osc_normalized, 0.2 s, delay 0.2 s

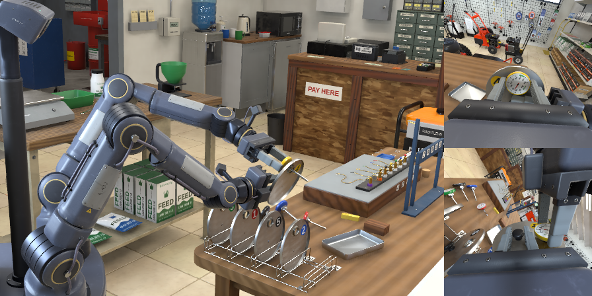R 645 -5 244, 83 54 -10, 26 -23 94, 25. L 659 -15 302, 61 -71 -35, -74 -67 7, 52. Camera 157 -1431 793, 22 93 -29, 98 -22 3

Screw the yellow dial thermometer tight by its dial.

[0.000, 0.000, 0.000, 0.000, 0.000, 0.000, 0.98, 0.000, 0.000, 0.000, 0.113, -0.133, -0.066, -0.22]
